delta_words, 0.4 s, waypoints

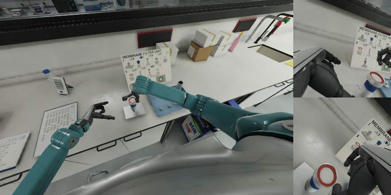R -74 484 390, -2 100 1, -37 -2 93, 30, tips 16 16 107, 16 79 108, 6 44 73. L -211 479 289, 75 50 44, 50 0 -86, 72, tips 15 12 123, 16 -106 124, 6 -44 74. Base. Camera 653, 0 78 62, 100 0 0

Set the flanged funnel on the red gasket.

R right 127 up 1 away 61 tipaway 2 cw 17 tipleft 18 open 1t500500500i500499500m500500500 L right 1 tipaway 0 close 1t500500500i500500500m500500500
